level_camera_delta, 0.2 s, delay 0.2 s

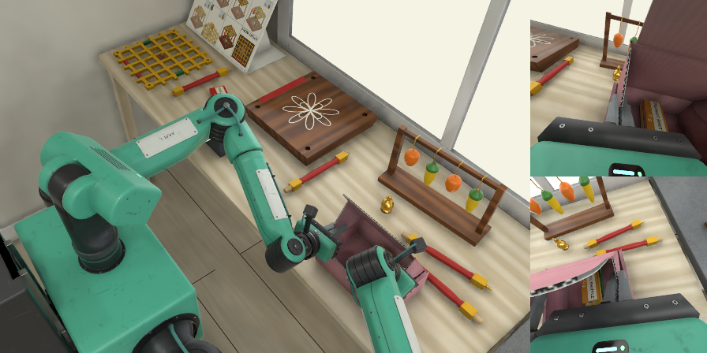R 310 1002 598, 53 75 39, 56 4 -82, 2. L 190 1042 758, 70 36 62, 67 -3 -74, 2. Base. Camera 1894, 0 75 67, 100 0 0

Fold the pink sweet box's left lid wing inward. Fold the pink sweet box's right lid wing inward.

R497505499502499496499 L499504498504502496498 B500500500
